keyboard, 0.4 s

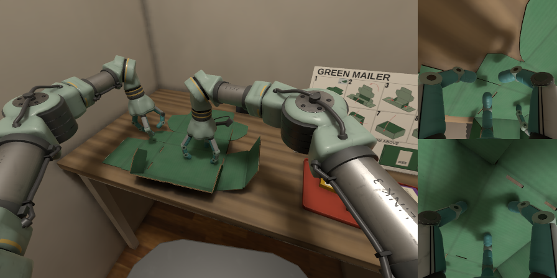R -21 428 456, 0 100 -1, -26 -1 -97, 81, tips 0 -48 147, 42 25 147, -41 25 147. L -221 414 566, 20 98 -6, 70 -10 71, 42, tips 0 29 132, 25 -14 132, -25 -15 133. Base. Head 8 38. Camera 1246, 0 62 78, 100 0 0

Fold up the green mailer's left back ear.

R> z14 thumb 0 -1 0 index 2 0 0 middle -2 0 0
